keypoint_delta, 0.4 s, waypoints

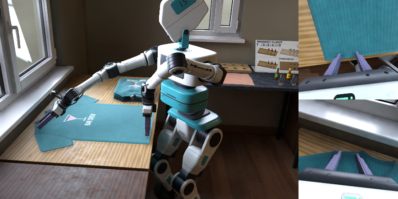R -607 840 1578, -73 67 -10, -13 0 99, 57. L 7 845 1527, 0 100 0, 8 0 100, 58. Base. Camera 1651, 1 39 92, 100 -2 0

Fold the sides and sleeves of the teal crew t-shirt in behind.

R498507500498498500499499500 L501508499499501501499501501 B500500500
